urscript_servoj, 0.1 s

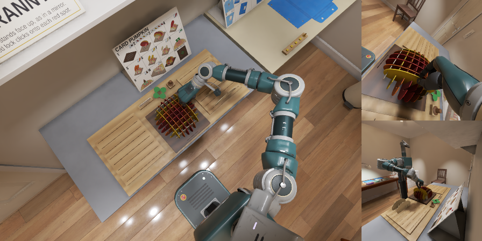R joints 87 61 -106 85 133 -57 -80, 523 -227 157, 0 8 -100, 8 99 8, 0, tips 15 42 124, 17 54 125, 6 44 67, -10 42 59, -21 41 53. Torso joints 762. Base. Camera 274 37 1082, 20 -19 -96, -65 -76 1
servoj([1.5143, 1.0630, -1.8426, 1.4916, 2.3275, -0.9929, -1.4033])
rq_move(255)
set_thumb([0.015, 0.042, 0.124])
set_index([0.017, 0.054, 0.125])
set_middle([0.006, 0.044, 0.067])
set_ring([-0.010, 0.042, 0.059])
set_little([-0.021, 0.041, 0.053])
set_torso([0.762])
set_base([0.000, 0.000, 0.0000])

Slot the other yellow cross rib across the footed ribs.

servoj([1.4827, 1.0608, -1.8505, 1.4523, 2.4149, -0.9863, -1.4969])
set_thumb([0.017, 0.048, 0.122])
set_index([0.017, 0.049, 0.123])
set_ring([-0.011, 0.042, 0.059])
set_torso([0.761])
set_base([0.000, 0.000, -0.0002])
